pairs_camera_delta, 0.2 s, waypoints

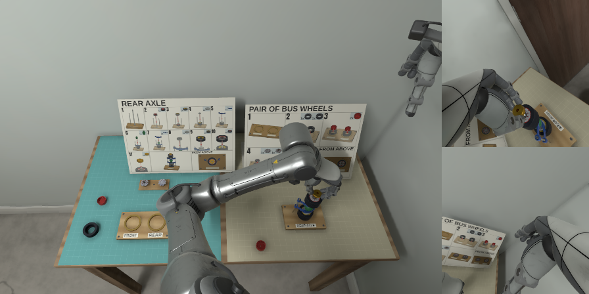R 375 -117 528, 1 60 80, 40 -73 55, 104, tips 9 -10 133, 25 112 135, 7 113 135, -11 113 131. L 292 137 794, 1 60 80, -98 -13 11, 18, tips 16 -33 134, 26 -68 135, 6 -67 135, -11 -47 60. Base. Camera 908, -1 -60 -80

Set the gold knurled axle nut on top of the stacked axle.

R: position x=+0 y=+0 z=+0 rotation rx=+0.1 ry=+0.0 rz=+0.0 | L: position x=+0 y=+4 z=+5 rotation rx=+0.1 ry=+0.3 rz=+0.4 grip=-14 thumb thumb_x=+1 thumb_y=-14 thumb_z=-4 index index_x=-1 index_y=+8 index_z=-2 middle middle_x=+0 middle_y=+7 middle_z=-2 ring ring_x=+0 ring_y=+0 ring_z=+0 | base forward=+0 left=+0 turn_left=+0.0
